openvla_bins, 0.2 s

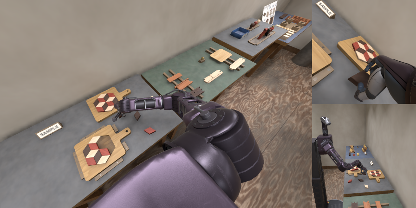R -226 57 717, -3 56 83, -70 -60 38, 21, tips 14 16 91, 14 62 92, 5 38 53, -9 35 48, -18 35 43. Base. Head -40 57. Camera 704, 0 -54 -84

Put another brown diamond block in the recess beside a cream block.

109 155 111 127 117 113 19 128 128 128 128 128 128 128 128 128 128 128 128 128 128 128 128 128 128 128 128
